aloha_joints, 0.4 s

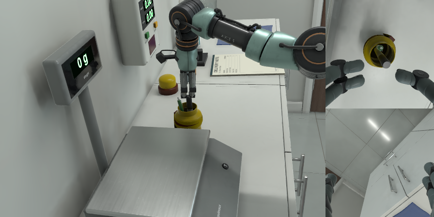R joints 57 0 59 0 -116 -90, 657 -237 204, 0 0 -100, 0 100 0, 126, tips 0 -75 146, 12 74 147, -12 74 147. L joints 38 51 60 45 -97 127, 544 623 172, 19 -2 -98, 85 -50 18, 40, tips 0 29 129, 12 -28 131, -12 -28 131. Torso joints 808. Camera -213 1089 653, 77 -38 -52, -51 -85 -12
[0.670, 0.882, 1.044, 0.783, -1.692, 2.214, 0.32, 0.000, 0.029, 0.129, 0.012, -0.028, 0.131, -0.012, -0.028, 0.131, 1.000, 0.000, 1.022, -0.001, -2.021, -1.571, 1.00, 0.000, -0.075, 0.146, 0.012, 0.074, 0.147, -0.012, 0.074, 0.147, 0.808]

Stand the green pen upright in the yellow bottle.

[0.264, 1.130, 1.493, 1.071, -1.508, 2.528, 0.32, 0.000, 0.029, 0.129, 0.012, -0.028, 0.131, -0.012, -0.028, 0.130, 1.002, 0.001, 1.017, -0.001, -2.018, -1.571, 1.00, 0.000, -0.075, 0.146, 0.012, 0.074, 0.147, -0.012, 0.074, 0.147, 0.808]
